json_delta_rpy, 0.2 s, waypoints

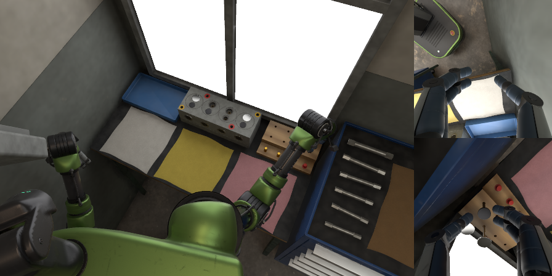R 457 -627 124, 0 0 -100, -37 93 0, 34, tips 0 -26 146, 12 25 146, -12 25 147. L 469 268 164, 0 0 -100, 76 64 0, 40, tips 0 29 146, 12 -28 147, -12 -28 147. Base. Camera -28 -263 1247, 44 4 -90, -6 -100 -7

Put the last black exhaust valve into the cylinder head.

{"right": {"position": {"x": -0.9, "y": -0.2, "z": -8.1}, "thumb": {"thumb_x": 0.0, "thumb_y": 0.5, "thumb_z": -0.1}, "index": {"index_x": 0.0, "index_y": 0.0, "index_z": -0.1}, "middle": {"middle_x": 0.0, "middle_y": 0.3, "middle_z": -0.1}}, "left": {"thumb": {"thumb_x": 0.0, "thumb_y": -0.2, "thumb_z": 0.3}, "index": {"index_x": 0.0, "index_y": 0.2, "index_z": 0.3}, "middle": {"middle_x": 0.0, "middle_y": 0.2, "middle_z": 0.3}}, "base": {"forward": -0.1, "left": -0.2, "turn_left": 0.0}}
